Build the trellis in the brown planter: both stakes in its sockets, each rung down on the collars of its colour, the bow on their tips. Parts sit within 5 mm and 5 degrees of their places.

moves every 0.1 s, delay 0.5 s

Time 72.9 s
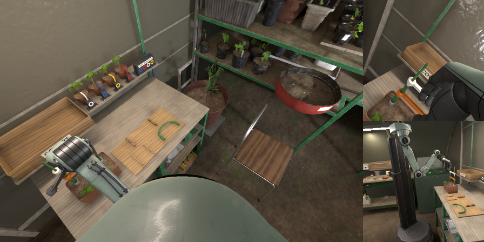C555 R396657306495600503411494544029t519532648i527580650m506579650r484580646e477662259

hold
Rt500499501i500502501
Rt500490503i499513503m500490493r500494497
Rt500474503i496529502m501475472r501478482
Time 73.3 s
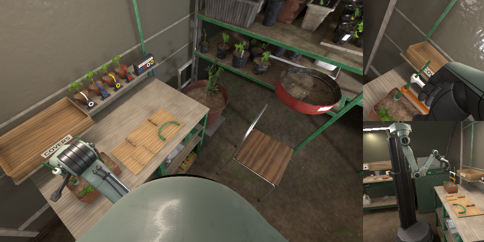C555 R399657304495600503410494544029t519532648i527580650m506579650r484580646e479663257

Rt501466500i494535499m502474453r502467457
Rt501465496i494532495m502484452r502475445
Rm501497472r502490458
Rt500488497m501499489r501499479
Rm500501494r501500493
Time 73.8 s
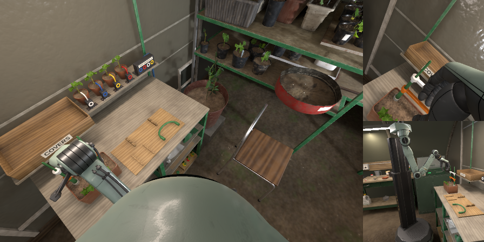C555 R399657304495600503410495544032t519530649i527583651m506577648r484579645e479663258

Rr500501495
hold
hold
hold
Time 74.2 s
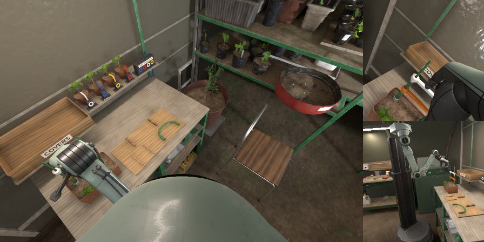C555 R399657304495600503410495544078t520491648i520623649m508552595r486547589e479663258

hold
hold
hold
hold
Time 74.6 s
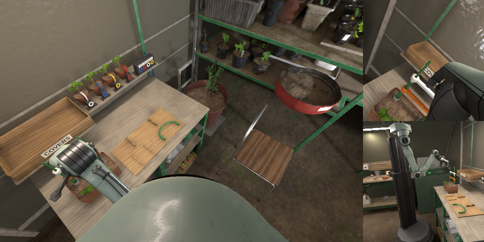C555 R399657304495600503410495544083t520487647i520625648m508553590r487548580e479663258

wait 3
R507505506t500506502i500493502
R514510513500501500500t500510502i500489502
R520515520499502500500t500513501i500487501
R525518526499502499500t500512500i500488500
R529521530500502499500t500509500i500489500
R531523531500502499500t500509500i500489498
R531523532500502499500t500509499i500489492
R531523532501503500500t500510492i501490486
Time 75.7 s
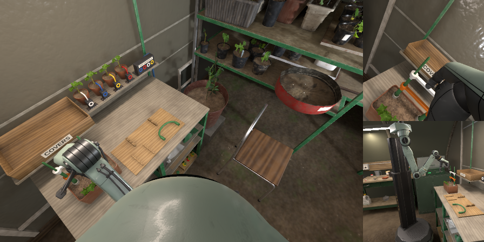C555 R402659307495600503411495545076t520491649i520619650m508553589r487548580e482663257

R531523533501503500500t501510487i502491483
R531524533500502499500t501509483i502491488
R529524534500502499500t501506487i501491494
R528523535500503499500t501507492i501490499
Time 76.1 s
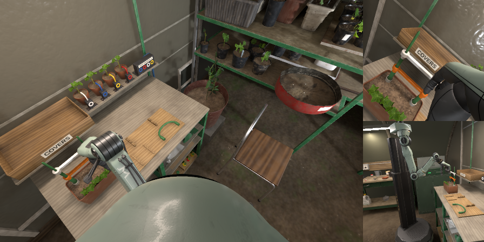C555 R414668319496600501412496547054t520505649i520604650m508553589r487548580e488664256

R527523536500503499500t501508497i501493500
R527523537501502499500t501510498i501495500
R526523536501502499500t500508499i500496500
R524522537500503499500t500503500i500497500
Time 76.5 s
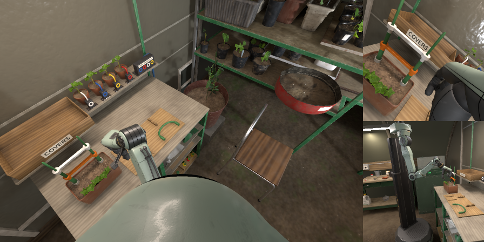C555 R428678334497600501413496550034t521519637i522590632m508553589r487548580e492665255

R523523538500503499500t500501500
R522523539501502499500t500501500
R521523540501502499500t500503500
R520522540501503499500t500501500i500498500r500500499
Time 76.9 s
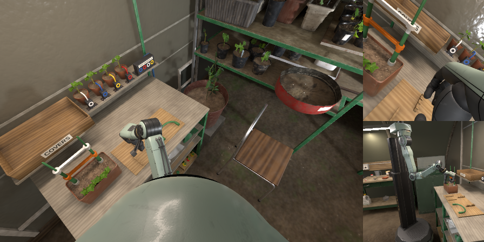C555 R440689349497600501415497553020t522528629i523580630m508553589r487548580e493664261

R519522541501503499500t501504498i501495498m500500498r500501497
R519522541501502499500t500502500i500499500m500500501r500501500
R518522540501502499500i500501500m500500501r500500501
R518521539501502499500
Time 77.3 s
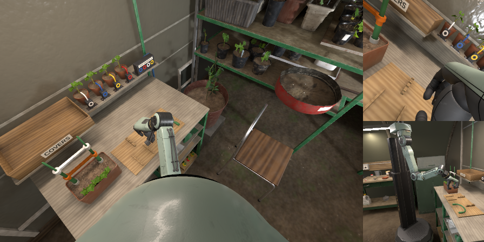C555 R450699366498600500417498556014t522532629i523578631m508553589r487548580e494662271

R516518534500502499500
R513515529501502499500
R509511521
R505507514501501500500
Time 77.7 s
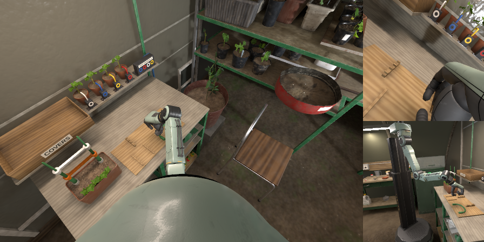C555 R459710384499600500419499559009t523536628i524574630m508553588r487549578e495657285

R502503508
hold
hold
hold
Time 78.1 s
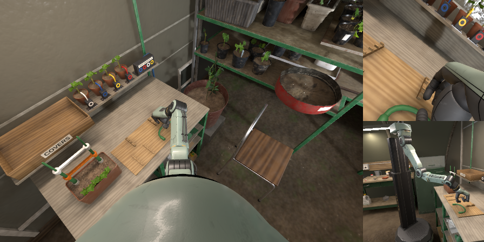C555 R467718399500600499421500561010t522536629i524577630m508553590r487548580e496648300

hold
hold
R499501500
hold
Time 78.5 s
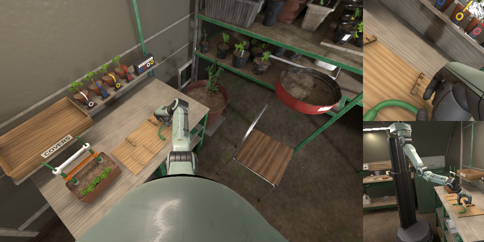C555 R468720403500600500421500562010t522536629i524577630m508553590r487548580e497645305

hold
hold
R499507500
R499514499
